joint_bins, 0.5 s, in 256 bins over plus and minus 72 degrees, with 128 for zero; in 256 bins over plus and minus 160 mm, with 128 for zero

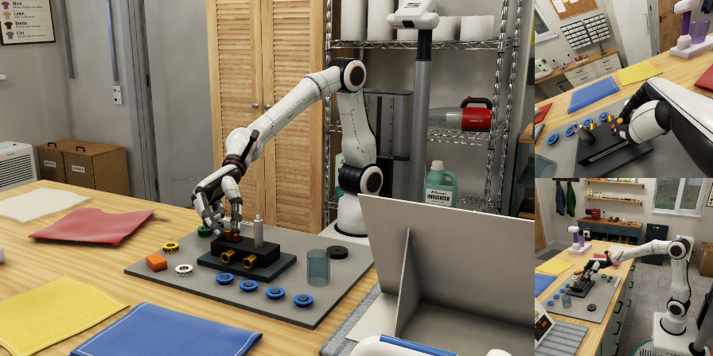R joints 25 6 112 69 33 -40, 710 -107 88, 47 61 -64, 79 -61 0, 4, tips 22 49 177, 22 84 178, 10 64 89, -14 61 80, -32 60 72. Torso joints 376. Base. Camera 1719 571 578, -84 -47 -29, -48 88 -2

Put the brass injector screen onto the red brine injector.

128 128 128 128 128 128 36 128 118 128 127 139 128 128 127 133 128 125 132 128 126 131 128 128 128 128
